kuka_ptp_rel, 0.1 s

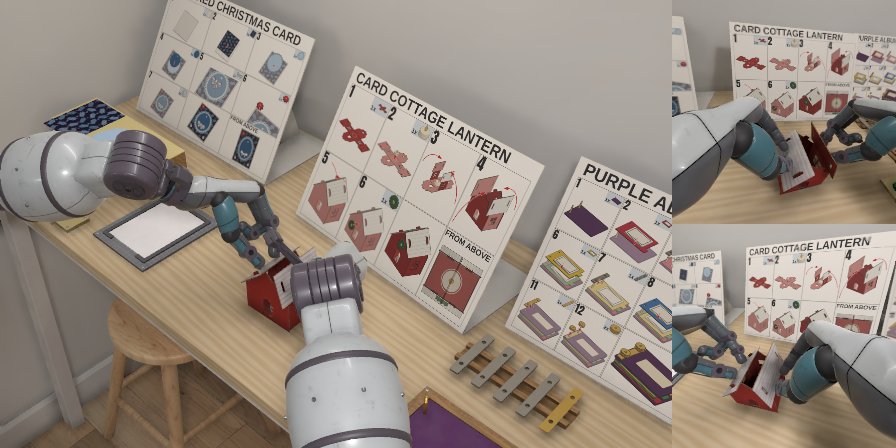R joints 96 44 -54 110 62 -62 66, 787 -42 82, -6 58 -81, 100 7 -2, 2, tips 21 42 153, 24 74 155, 9 54 93. L joints 96 46 -55 116 53 -67 82, 778 60 97, 7 -57 -82, -99 -13 1, 2, tips 21 -42 153, 24 -74 155, 9 -54 93. Torso joints 291. Base. Camera 150 -786 1006, 53 57 -63, 73 -68 0

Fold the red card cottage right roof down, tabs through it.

R: PTP_REL {A1 0.15, A2 -0.13, A3 -0.09, A4 -0.10, A5 -0.28, A6 -0.19, A7 0.01}
R: GRIP(2.3)
